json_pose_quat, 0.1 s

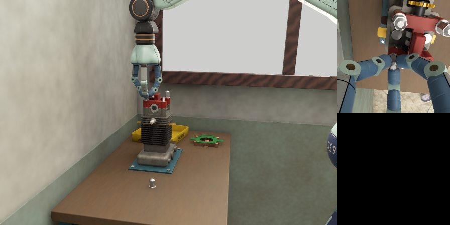R 615 -148 233, -1 0 -100, -85 53 1, 8, tips 0 -12 146, 10 6 146, -10 6 146. Base. Camera 520 792 411, 2 -97 -25, -100 -3 1
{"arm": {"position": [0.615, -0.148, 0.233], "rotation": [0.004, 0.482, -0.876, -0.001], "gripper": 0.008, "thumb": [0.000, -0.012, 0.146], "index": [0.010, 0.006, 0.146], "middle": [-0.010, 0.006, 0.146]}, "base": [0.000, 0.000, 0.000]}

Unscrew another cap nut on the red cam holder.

{"arm": {"position": [0.615, -0.148, 0.234], "rotation": [0.006, 0.485, -0.875, -0.001], "gripper": 0.000, "thumb": [0.000, -0.001, 0.140], "index": [-0.004, -0.003, 0.137], "middle": [0.005, -0.002, 0.137]}}
